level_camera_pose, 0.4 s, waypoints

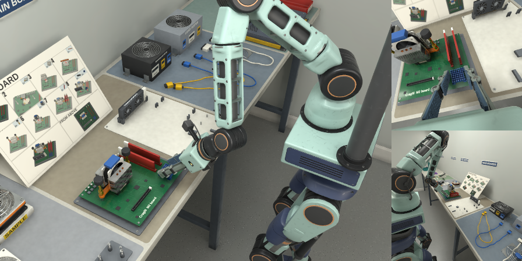R -66 958 868, -59 74 32, 48 0 87, 43. Base. Camera 1008, 1 68 73, 100 -2 0
R484739467441574532548500587043 B500500500

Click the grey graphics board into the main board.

R482725469440574530545500589043
